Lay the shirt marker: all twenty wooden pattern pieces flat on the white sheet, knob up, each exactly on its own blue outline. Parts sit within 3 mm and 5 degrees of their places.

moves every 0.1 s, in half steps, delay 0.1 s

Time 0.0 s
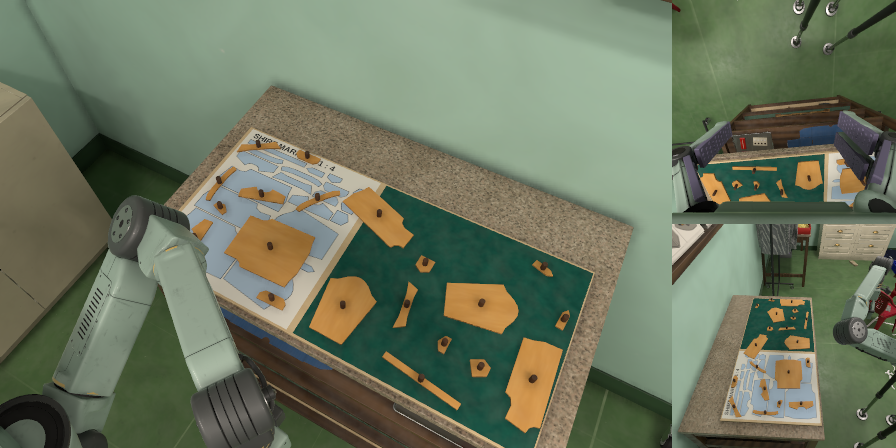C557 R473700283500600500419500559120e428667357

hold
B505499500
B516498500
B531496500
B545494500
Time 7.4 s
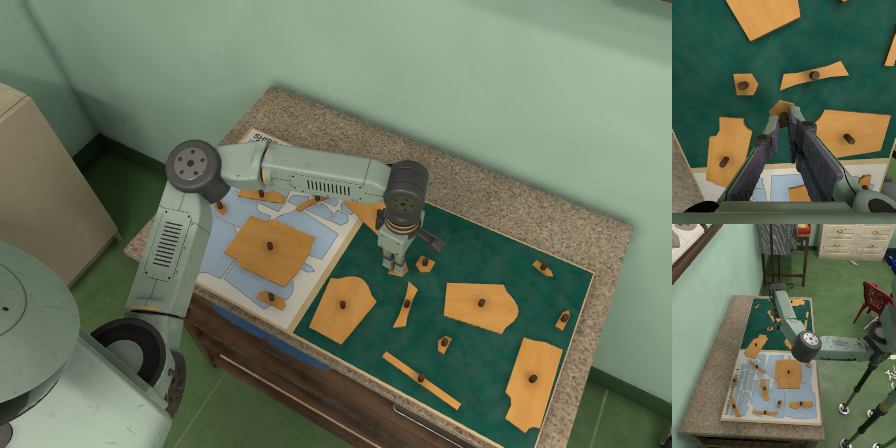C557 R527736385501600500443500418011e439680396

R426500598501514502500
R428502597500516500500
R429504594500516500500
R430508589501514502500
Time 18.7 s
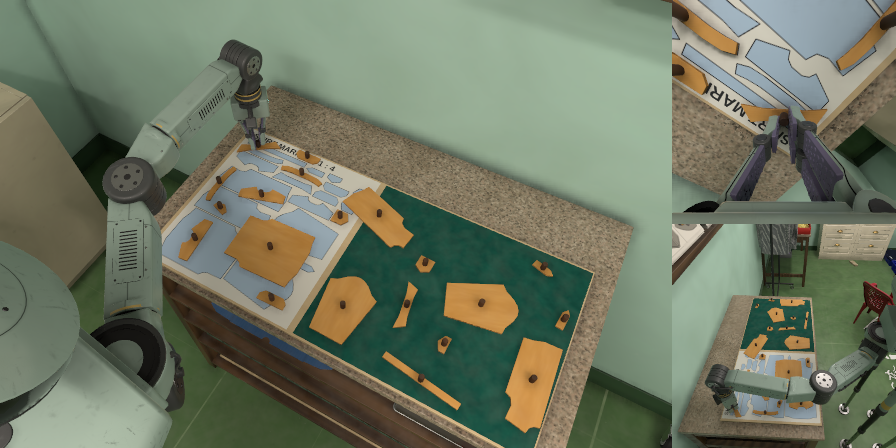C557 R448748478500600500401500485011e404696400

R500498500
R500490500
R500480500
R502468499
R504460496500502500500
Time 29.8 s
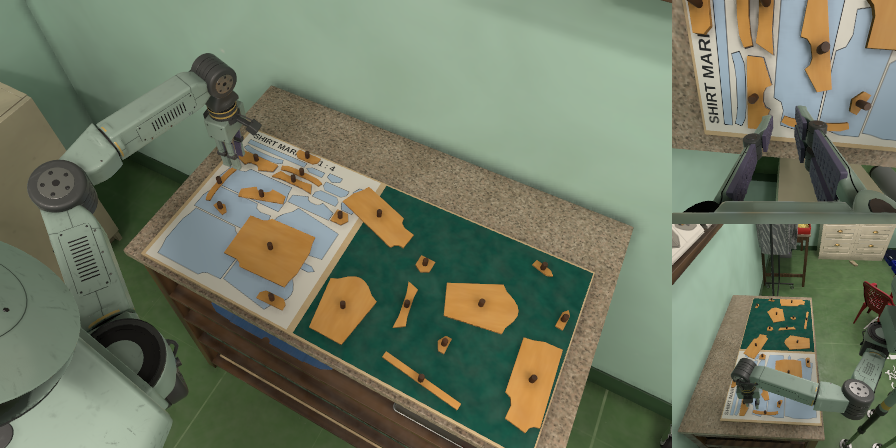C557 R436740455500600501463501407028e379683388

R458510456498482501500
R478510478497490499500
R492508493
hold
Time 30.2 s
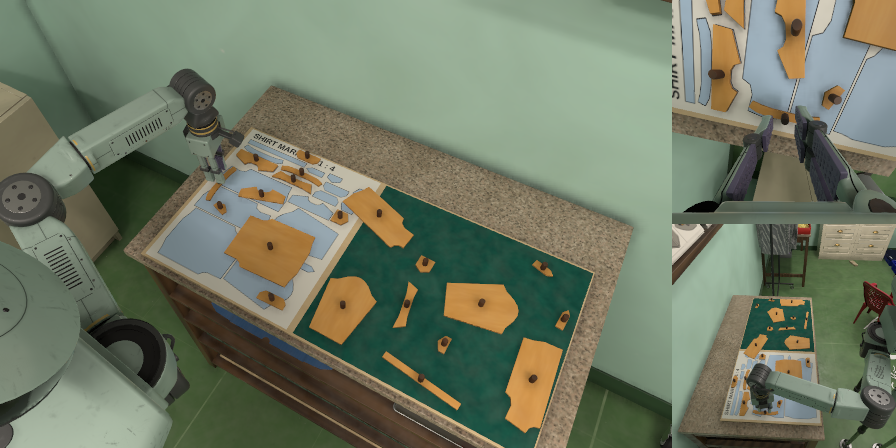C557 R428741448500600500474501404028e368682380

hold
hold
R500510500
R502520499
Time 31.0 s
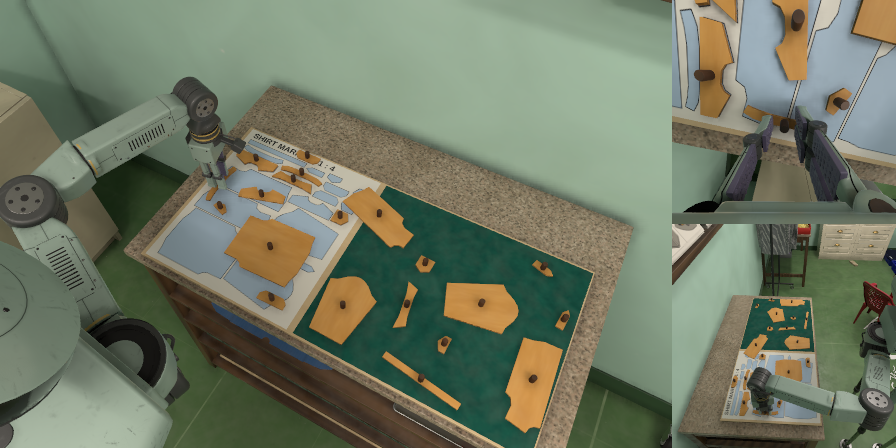C557 R428747448500600500474500404028e367684380

R500504500
hold
hold
hold
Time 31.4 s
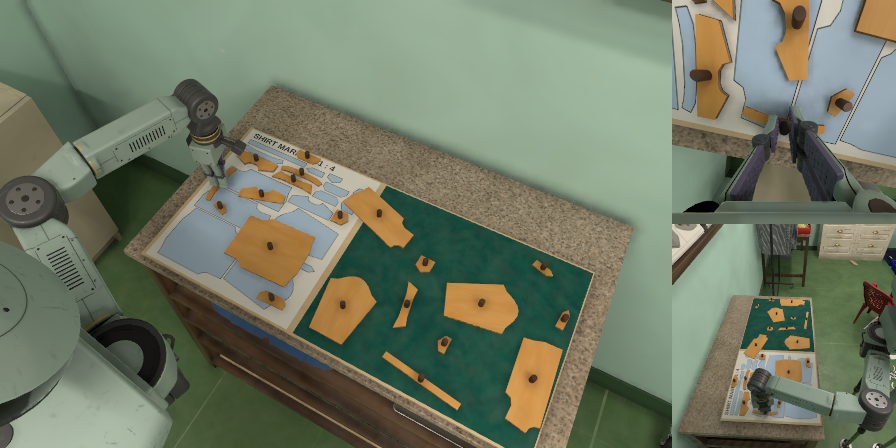C557 R428748448500600500474500404012e367685381

hold
hold
R500492500
R500480500
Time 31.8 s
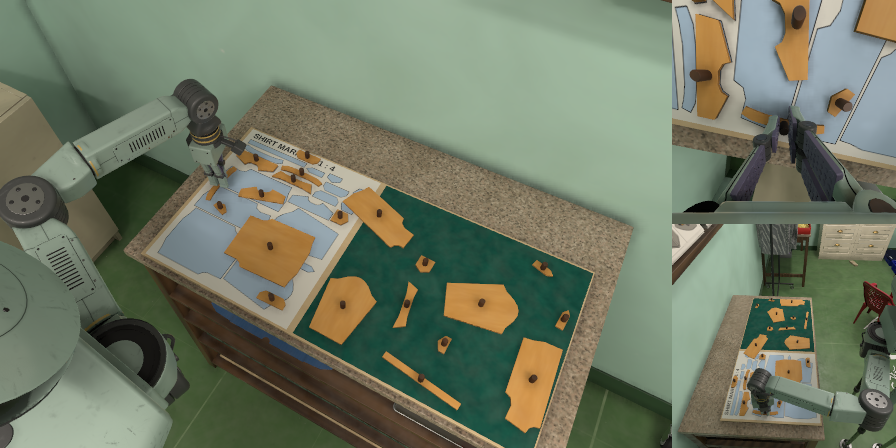C557 R428748448500600500474500404011e367685381

R500468500500498500500
R503462501500496500500
R509462509500482500500
R519464520500464500500
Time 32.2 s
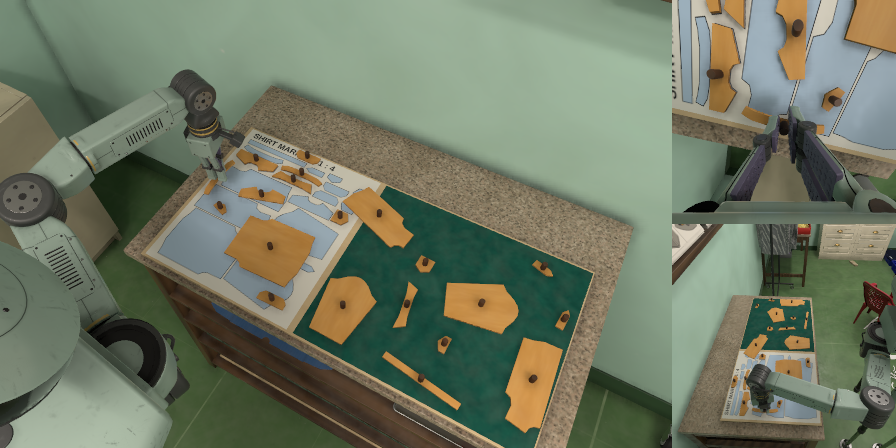C557 R428741448500600500477500403011e368682380

R530476532501442502500
R539490541501424502500
R545498545500414500500
R547500548502408499500
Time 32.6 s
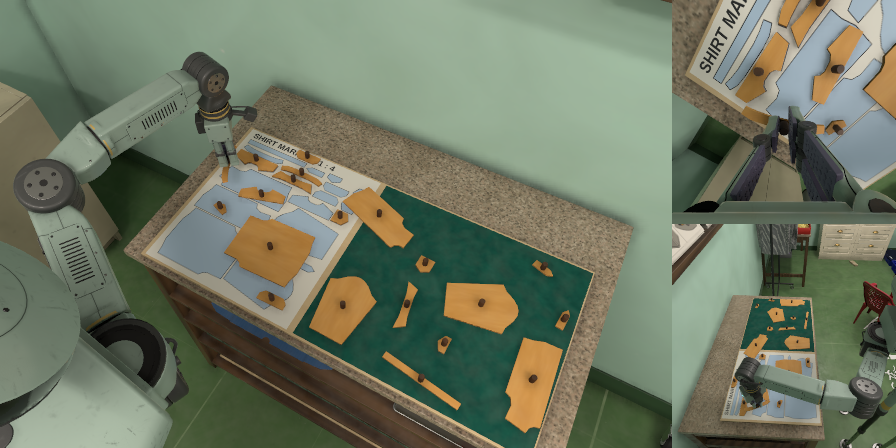C557 R435736455500600499523500403011e377678385

R548500550502406499500
R548502550503408501500
R544506547503412501500
R539510541503422501500
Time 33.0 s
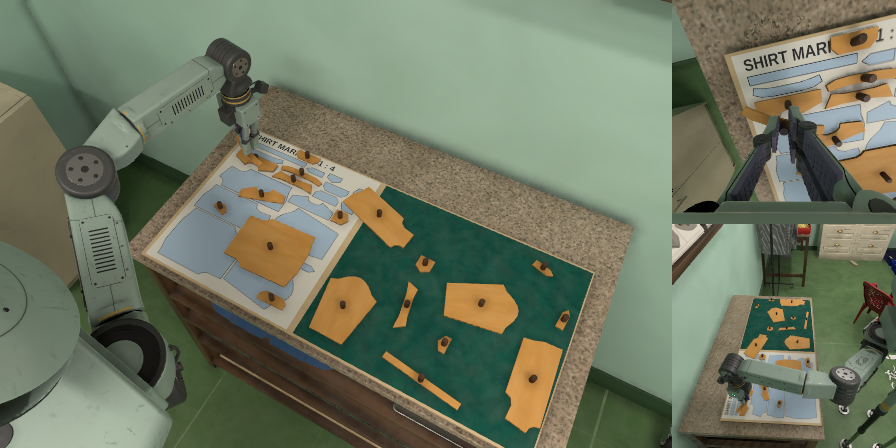C557 R446737466500600499580500440011e391678392

R529512530502444499500
R518512518502466499500
R506512508500484500500
R501508502
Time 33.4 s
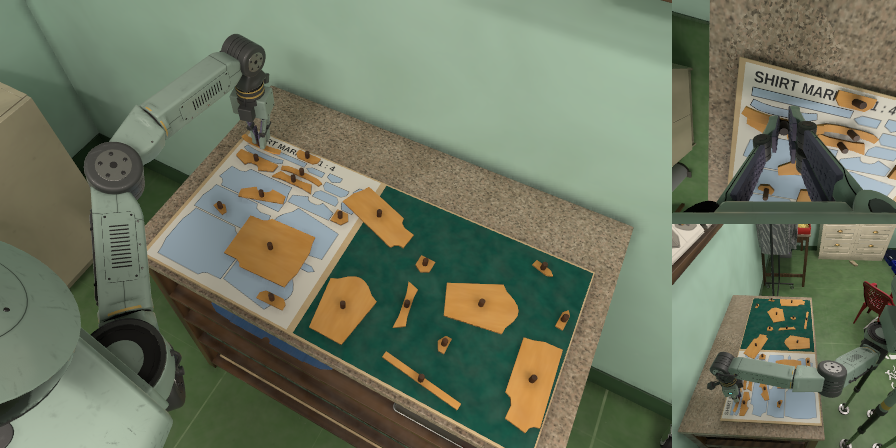C557 R451739471500600500596500473011e401680395

hold
hold
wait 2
R500510500
R500522500
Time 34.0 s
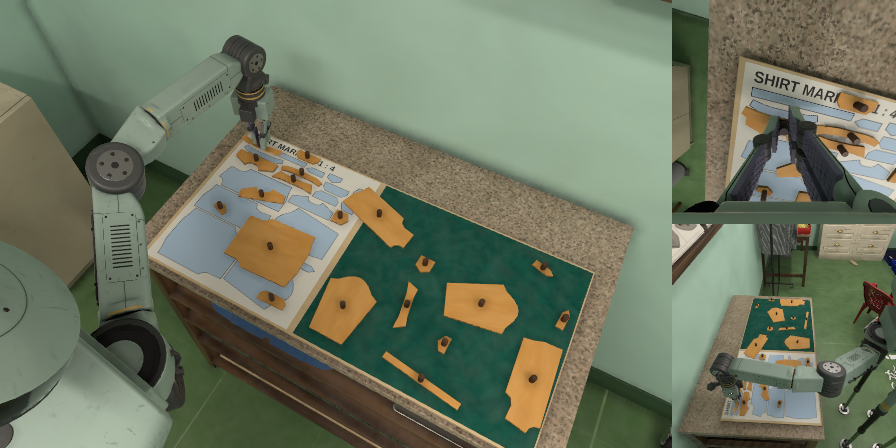C557 R451740471500600500597500474011e402681396

R500530500
R501530502
R500524500
R500518500
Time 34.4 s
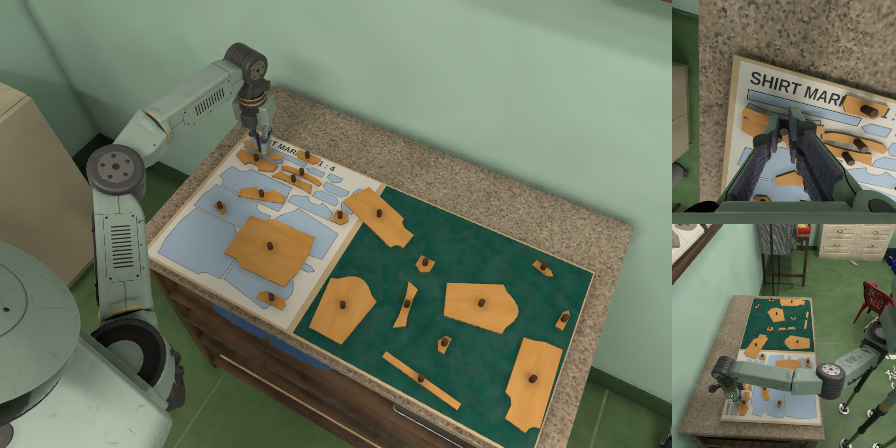C557 R451745471500600500597500474011e401683396

hold
R500504500500498500517
hold
hold
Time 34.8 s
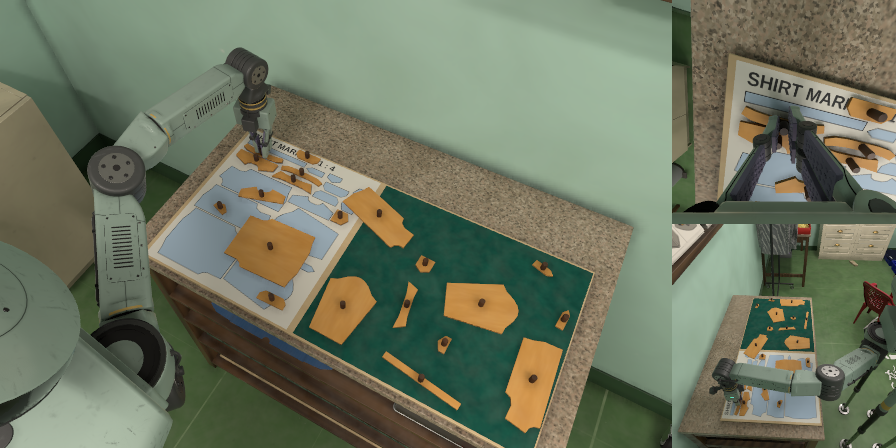C557 R451748471500600500597500475013e401684397

hold
hold
hold
hold
R500492500
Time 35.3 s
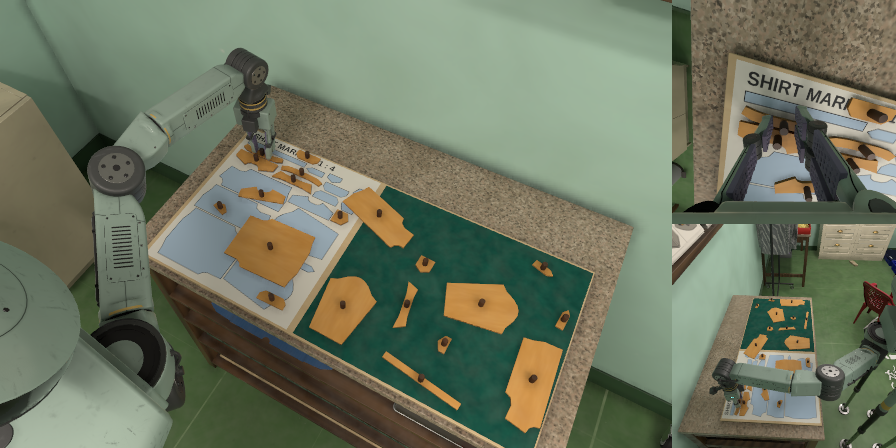C557 R451748471500600500597500475028e401684397

R500484500
R501474497
R500468491
R500466469
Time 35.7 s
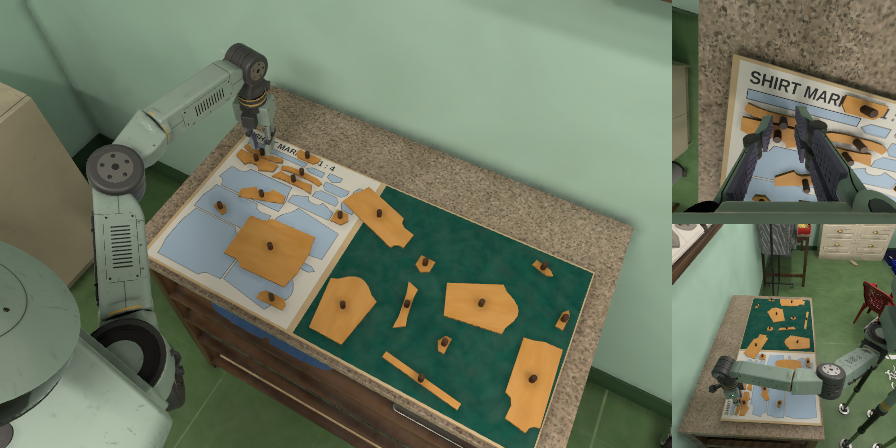C557 R452744471500600500597500475028e401683396

R502470445
R504480419e439478472
R504492402e426502472
R504502397e432504472
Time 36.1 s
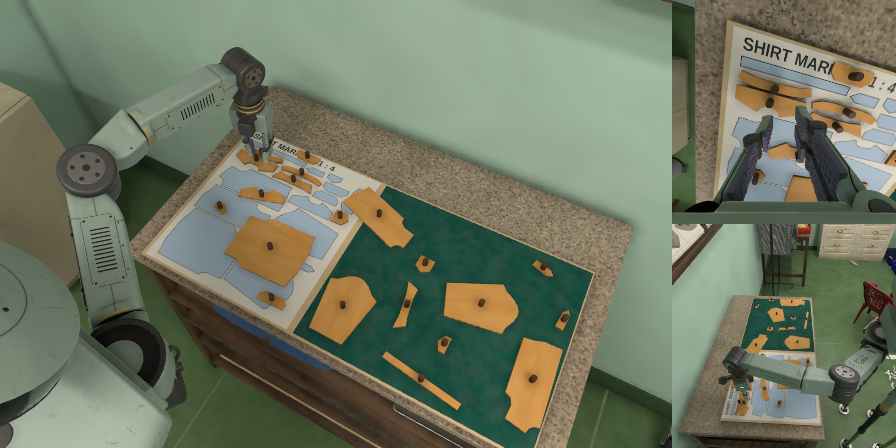C557 R452738457500600500597500475028e392677392

R505510403e445498471
R505514421e460510482
R503514445e470526493
R501512470e484522499
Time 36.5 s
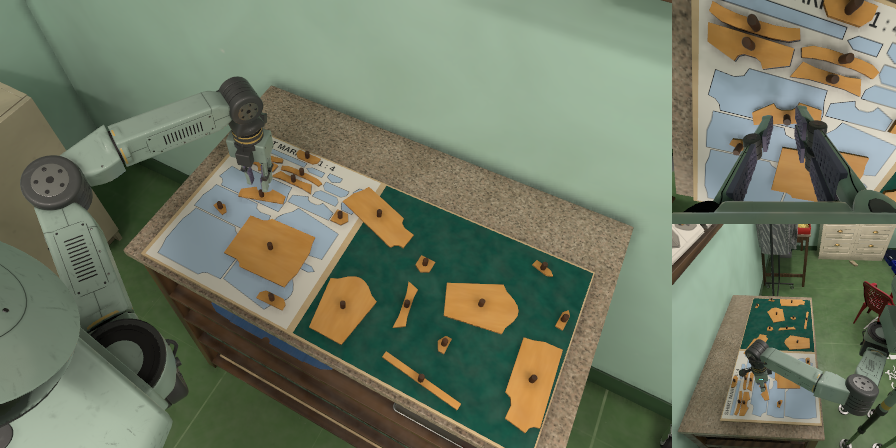C557 R453740438500600501597500475028e380678386

R500508491e494512501
hold
R502502499
hold
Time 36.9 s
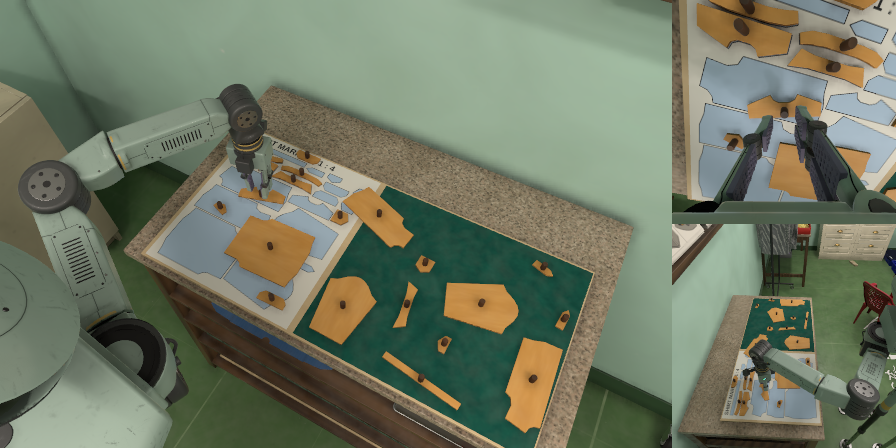C557 R453742436500600500597500475028e377681386

hold
R500510500
R500520500
R500524500
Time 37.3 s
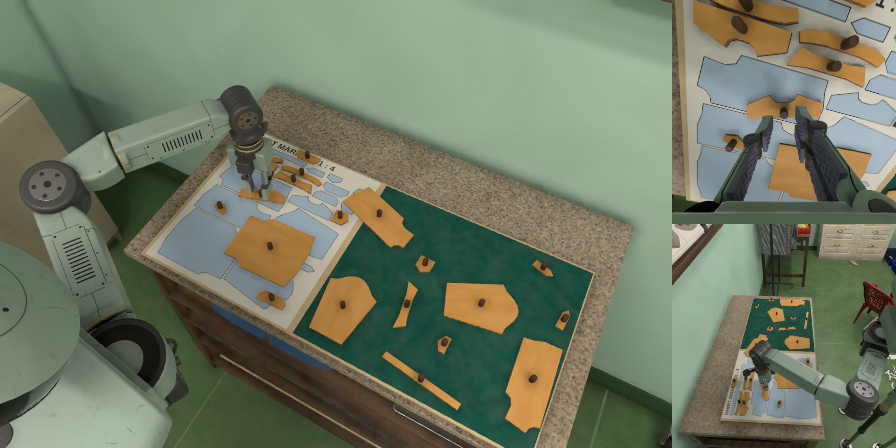C557 R453743436500600500597500475028e377681386

R500522500
R500516500
R500510500
R500506500
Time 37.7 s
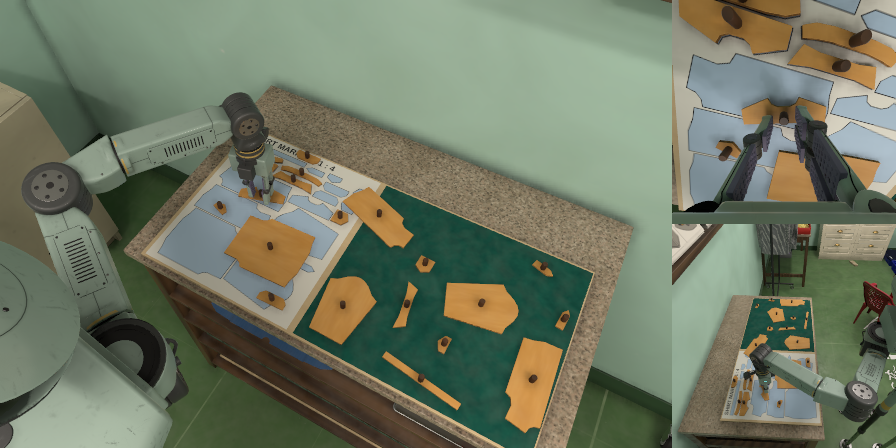C557 R453747436500600500597500475028e377683387

R500502500
hold
R500500500500500500472
R500500500
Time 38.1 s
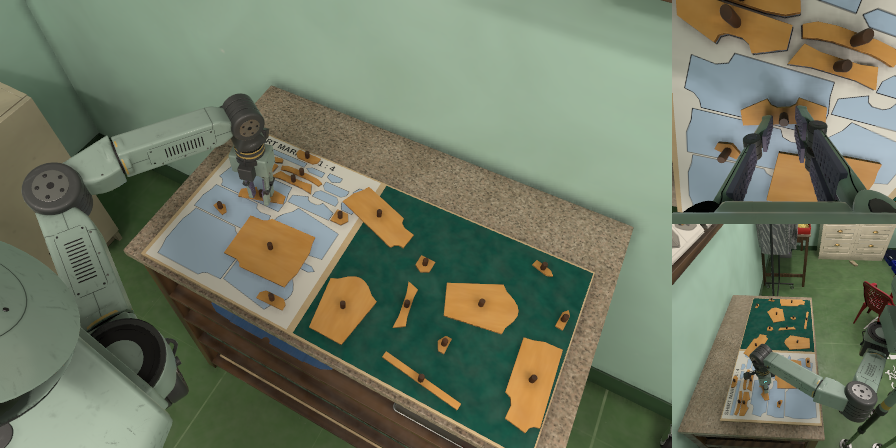C557 R453748436500600500597500475028e377684387

hold
hold
hold
hold
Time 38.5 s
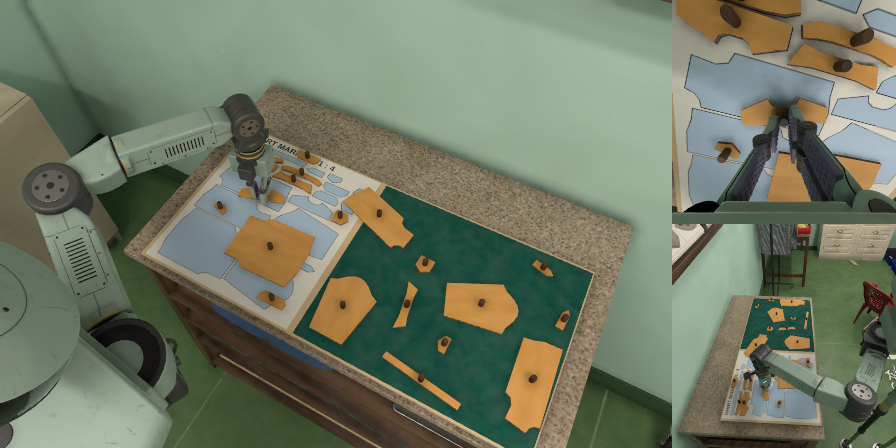C557 R453748436500600500597500475011e377684387

R500498500
R500490500
R500482500
R500472500
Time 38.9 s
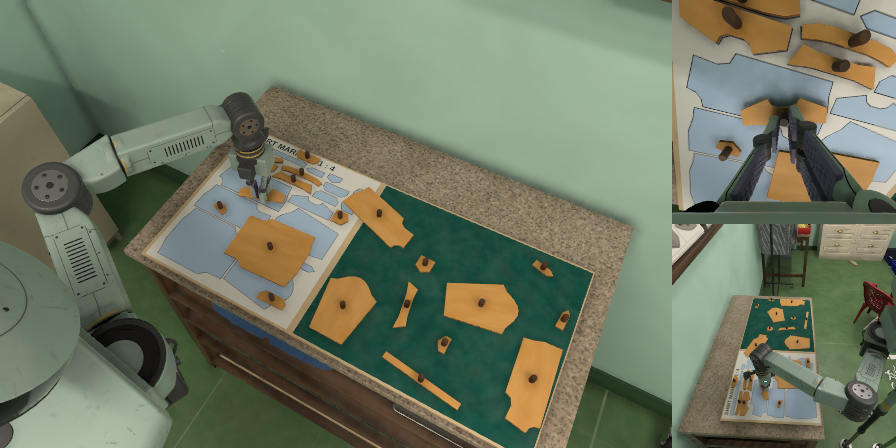C557 R453746436500600500597500475011e377683387

R504464500500502500500
R520460495500506500500
R541464488500512500500
R568478484500520500500
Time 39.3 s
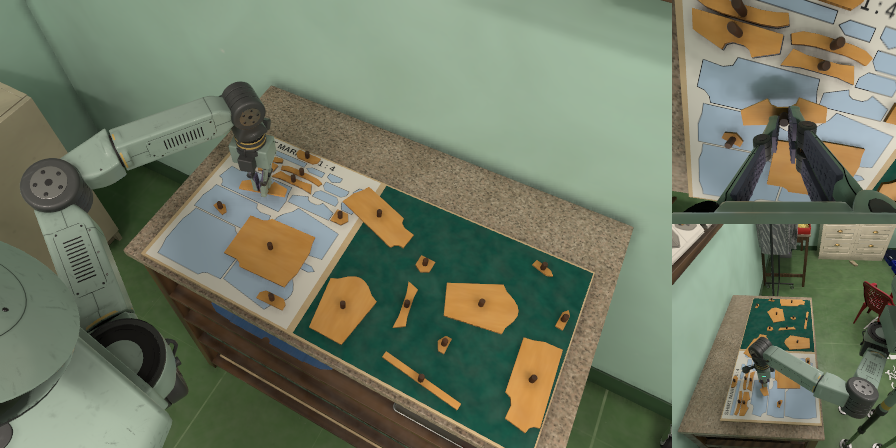C557 R456739435500600500596500472011e379680386

R589492477500526500500
R594502477500528500500
R588508478502526499500
R565510483502520499500
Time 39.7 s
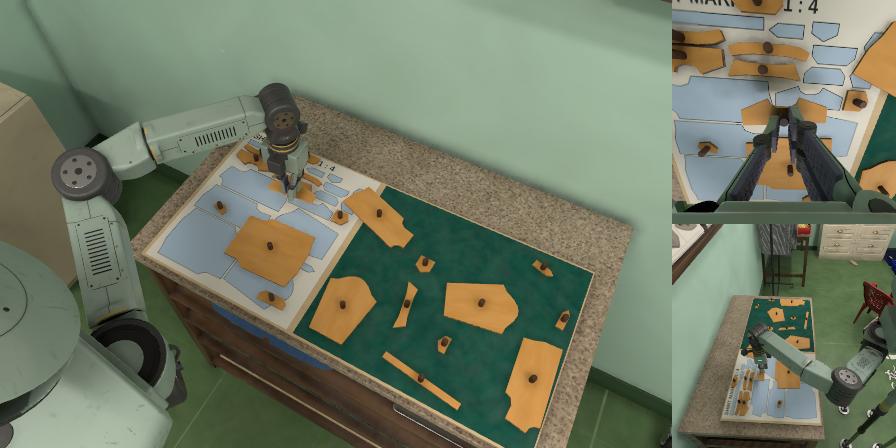C557 R474737430500600500589500454011e391679392

R539512489500512500500
R518510495
R506506499
R500502500
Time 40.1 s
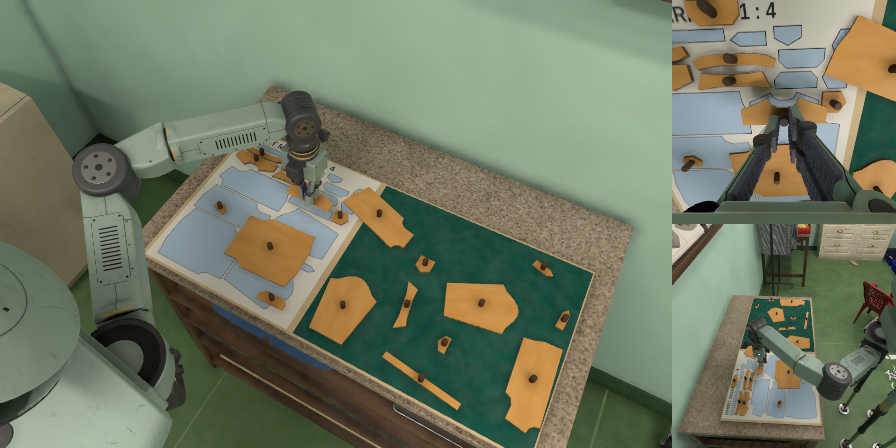C557 R482739428499600500585500448011e398680395

hold
hold
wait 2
R500512500
R500522500
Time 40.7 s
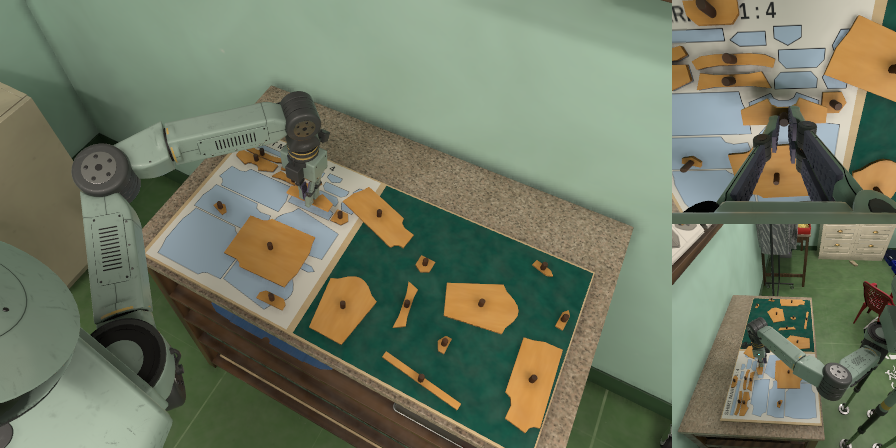C557 R482740428500600500585500448011e398680395

R500530500
R500528500
R500524500
R500516500
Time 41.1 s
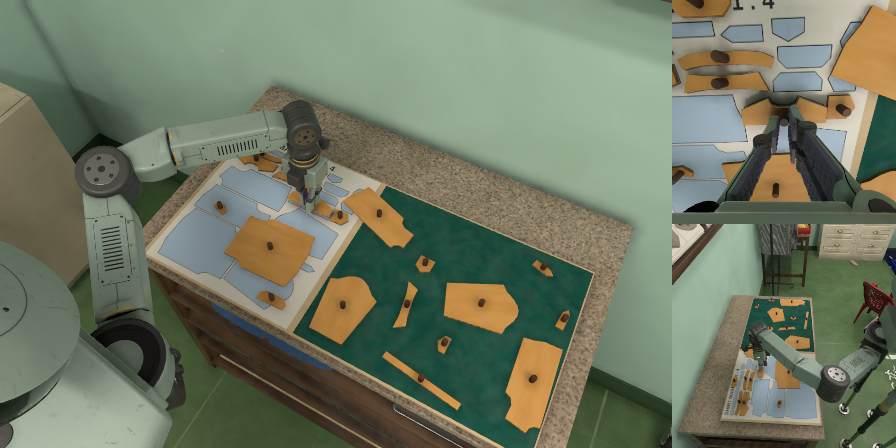C557 R482746428500600500585500448011e398683395

R500510500
R500504500500500500517
hold
hold
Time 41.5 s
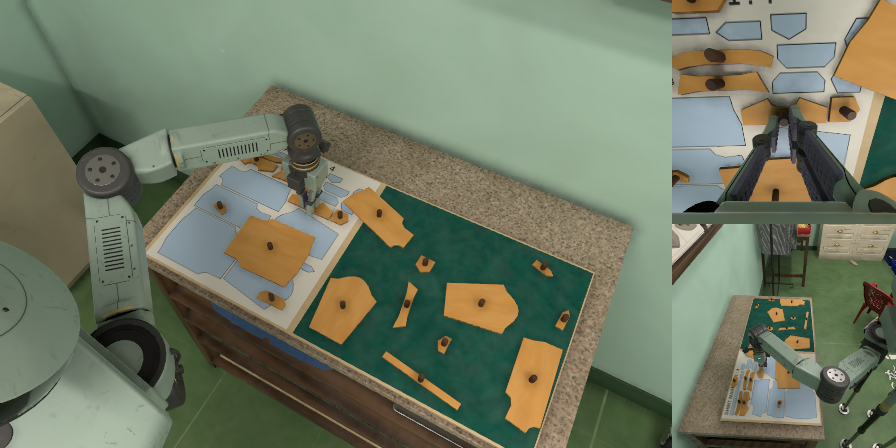C557 R482748428500600500585500448014e398684396

hold
hold
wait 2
R500492500
R500484500
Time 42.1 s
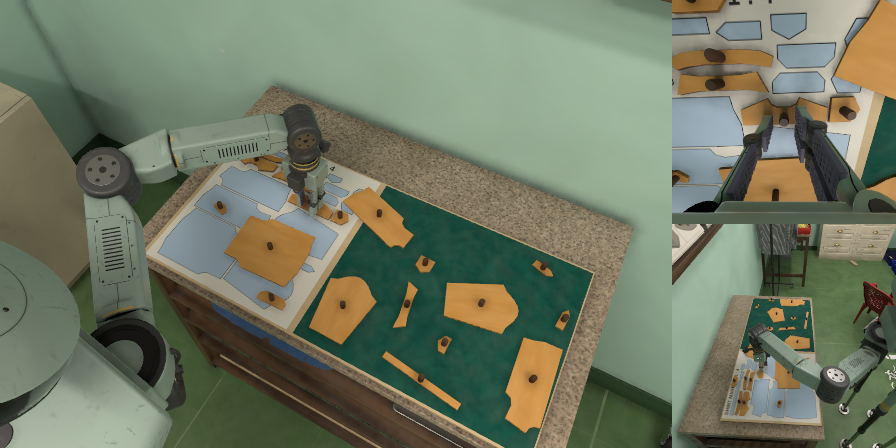C557 R482748428500600500585500448028e398684396

R501474497
R507466492
R526466476
R547470456
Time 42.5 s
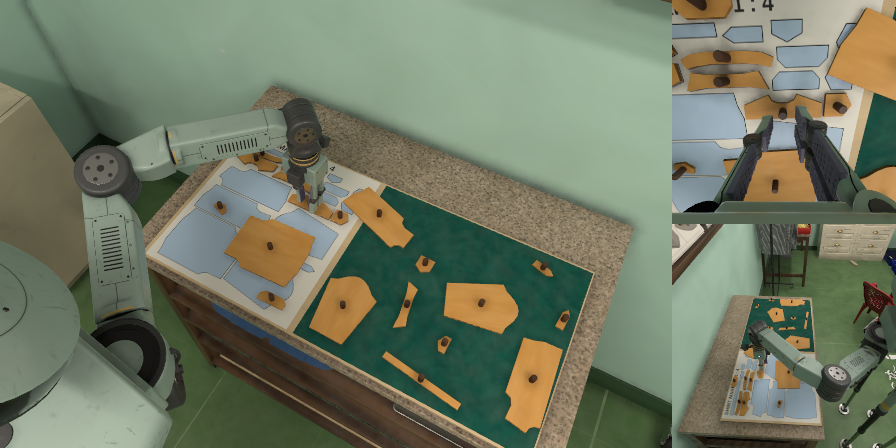C557 R482743427500600500585500448028e398682395

R569480436
R585490424
R591496418
R592500416
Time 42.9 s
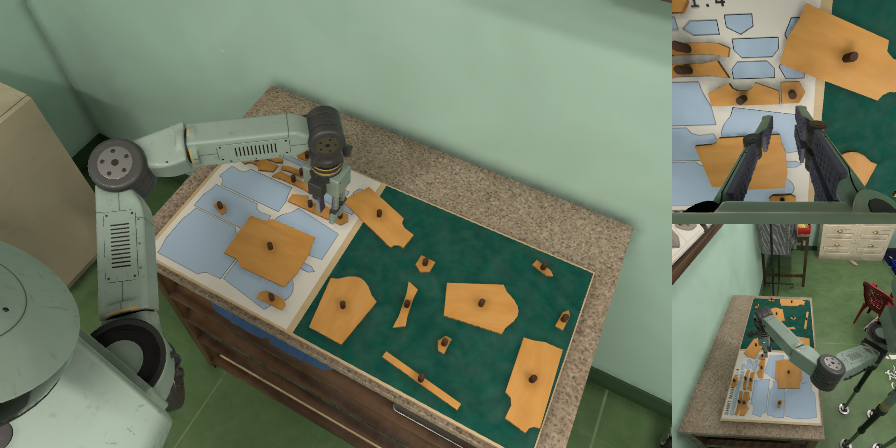C557 R496738414499600500585500448028e408678396

R591500414e578508508
R591500414e581528511
R592500416e587522503
R591500418
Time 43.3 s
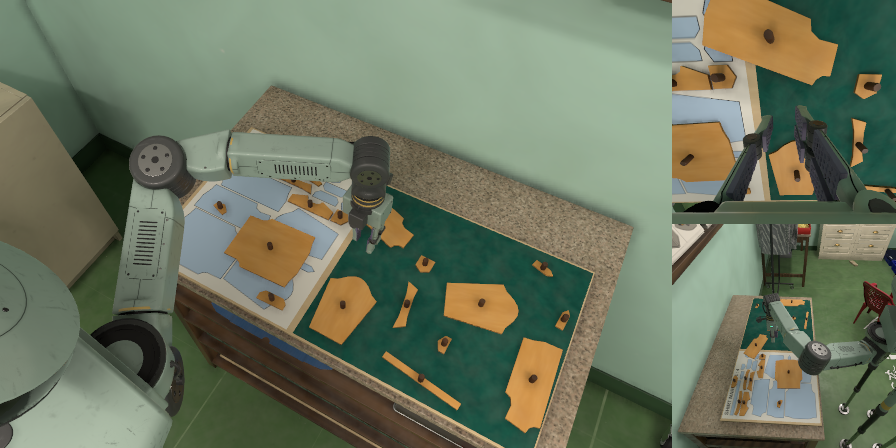C557 R516738395499600500585501448028e426679397

R590500417
R593500413
R592500416501500497500
R592500416
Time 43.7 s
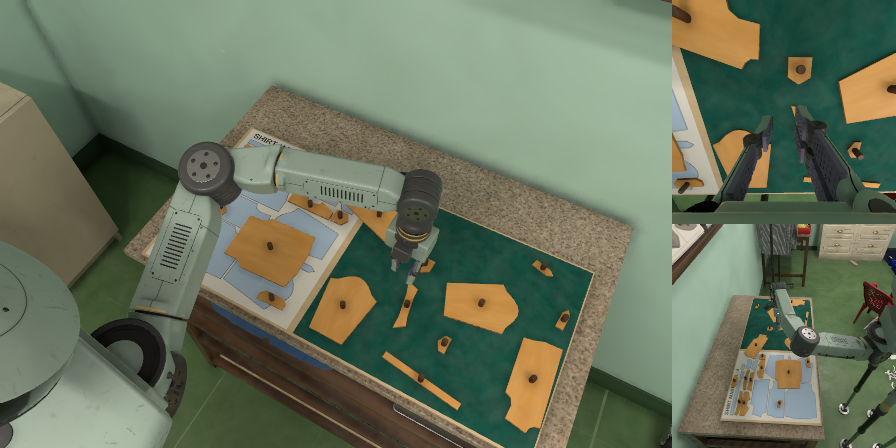C557 R536738377499600500585501448028e447679393

R590500417
R592500416
R590500417
R590500417
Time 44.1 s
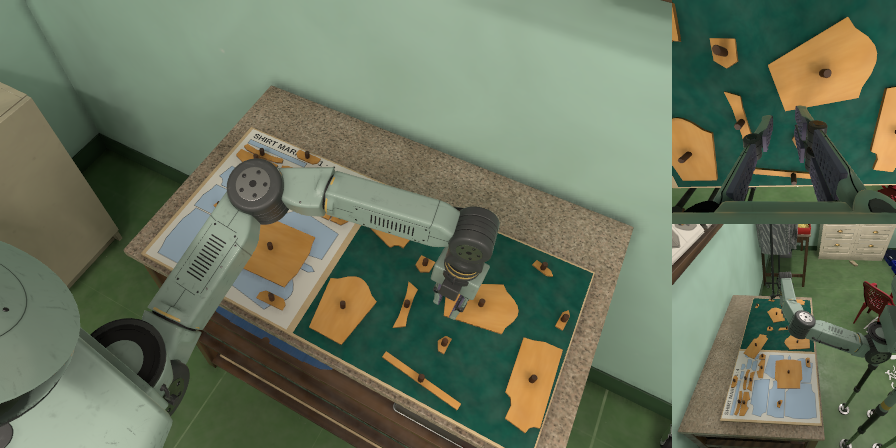C557 R556738358499600500585501448028e469680383

R592502416
R594502415
R591508418
R583512425
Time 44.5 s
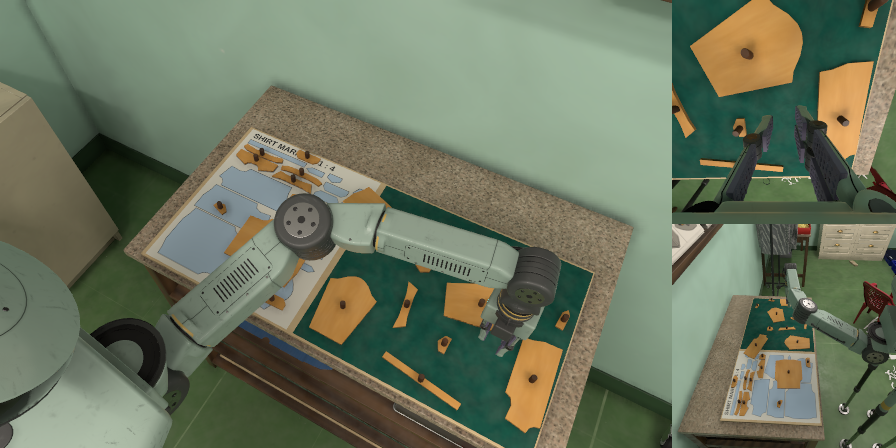C557 R575738339499600500585501448028e490683365

R566514440
R546514459
R527512482
R510508497
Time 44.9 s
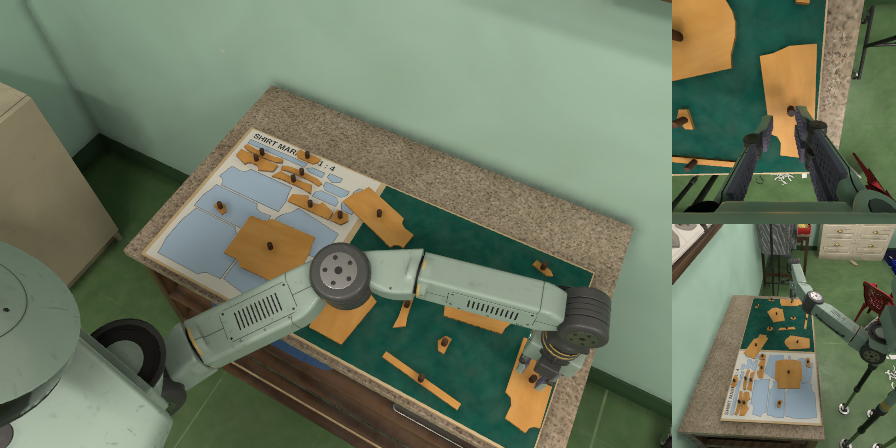C557 R588740326499600500585501448028e502687346

R501504502
hold
hold
R500510500
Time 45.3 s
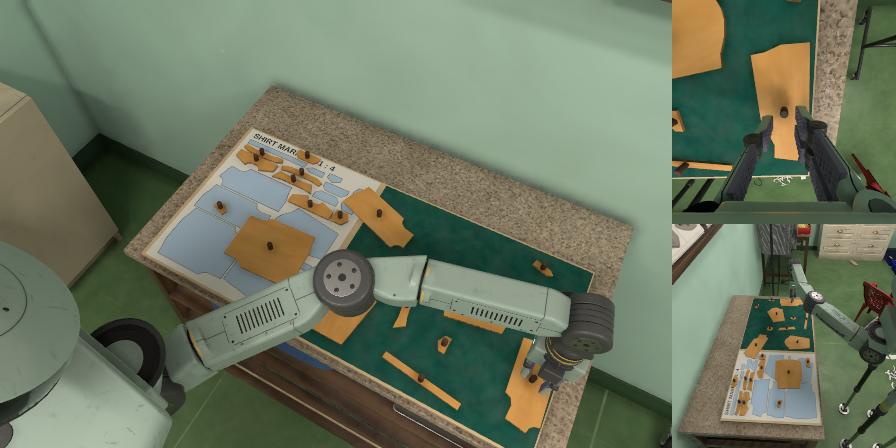C557 R590742325500600500585500448028e503688345

R500520500
R501526502
R501524502
R500518500
